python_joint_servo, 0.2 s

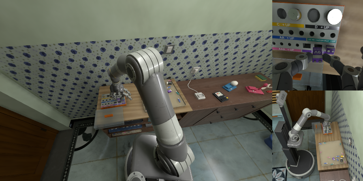R joints -37 35 1 98 -10 60 93, 472 357 953, -13 3 -99, 26 -96 -6, 23, tips 0 -25 176, 30 111 167, 0 22 178, -30 111 167. Torso joints 789. Base. Camera 16 162 1652, 62 4 -78, 7 -100 0
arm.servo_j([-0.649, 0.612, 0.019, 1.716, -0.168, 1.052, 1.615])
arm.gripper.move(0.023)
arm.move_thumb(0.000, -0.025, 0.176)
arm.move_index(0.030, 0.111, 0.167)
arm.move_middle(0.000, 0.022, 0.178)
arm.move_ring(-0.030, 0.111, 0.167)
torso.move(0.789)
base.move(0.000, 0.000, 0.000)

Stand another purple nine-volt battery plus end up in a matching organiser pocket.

arm.servo_j([-0.648, 0.624, 0.019, 1.721, -0.162, 1.033, 1.618])
arm.gripper.move(0.008)
arm.move_thumb(0.000, -0.022, 0.175)
arm.move_index(0.030, 0.112, 0.167)
arm.move_middle(0.000, 0.017, 0.177)
arm.move_ring(-0.030, 0.112, 0.167)
